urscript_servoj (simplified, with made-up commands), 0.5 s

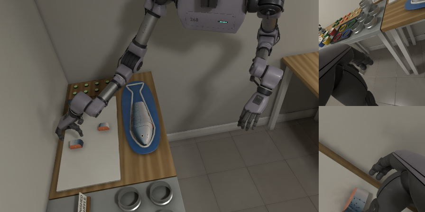R joints 20 22 58 -11 -59 62, 524 -563 98, 0 1 -100, 47 -88 -1, 78, tips 15 1 125, 25 94 126, 5 94 125, -11 40 67, -27 37 60. L joints -45 5 139 19 -60 -26, 219 235 149, 0 0 -100, -90 44 0, 96, tips 15 12 123, 26 -105 124, 5 -106 125, -16 -106 122, -40 -102 103. Torso joints 710. Base. Camera 1115 200 1027, -67 -31 -68, -35 93 -8
right: servoj([0.3462, 0.3905, 1.0102, -0.1880, -1.0229, 1.0789])
right: rq_move(47)
right: set_thumb([0.015, 0.001, 0.125])
right: set_index([0.025, 0.094, 0.126])
right: set_middle([0.005, 0.094, 0.125])
right: set_ring([-0.011, 0.040, 0.067])
right: set_little([-0.027, 0.037, 0.060])
left: servoj([-0.7930, 0.0834, 2.4335, 0.3242, -1.0442, -0.4501])
left: rq_move(0)
left: set_thumb([0.015, 0.012, 0.123])
left: set_index([0.026, -0.105, 0.124])
left: set_middle([0.005, -0.106, 0.125])
left: set_ring([-0.016, -0.106, 0.122])
left: set_little([-0.040, -0.102, 0.103])
set_torso([0.710])
set_base([0.000, 0.000, 0.0000])

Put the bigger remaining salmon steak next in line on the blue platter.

right: servoj([0.3701, 0.3702, 0.8870, -0.2289, -0.9235, 1.1108])
right: rq_move(48)
right: set_thumb([0.015, 0.000, 0.124])
right: set_middle([0.005, 0.094, 0.126])
right: set_ring([-0.011, 0.039, 0.066])
